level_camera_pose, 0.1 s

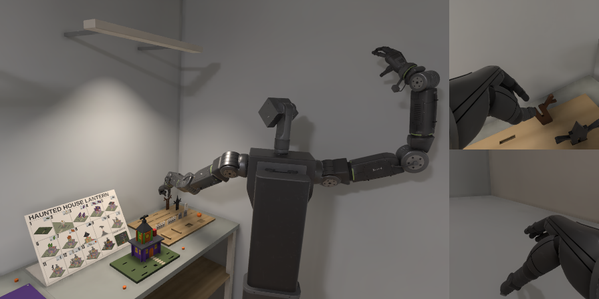R 621 -142 1184, -16 6 99, -45 -89 -2, 81, tips 13 -10 103, 18 89 104, 3 90 105, -11 90 102, -24 88 86. L -342 703 1734, 10 96 26, 87 4 -50, 6, tips 13 -26 105, 13 -52 105, 5 -37 62, -8 -34 55, -18 -33 50. Base. Camera 818, 1 21 98, 100 -6 0
R655465546484506599455411498081t500500500i500500500m500500500r500500500l500500500 L414676683510596526587504450006t500500500i500500500m500500500r500500500l500500500 B500500500

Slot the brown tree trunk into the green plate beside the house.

L414677683510596526587504450006
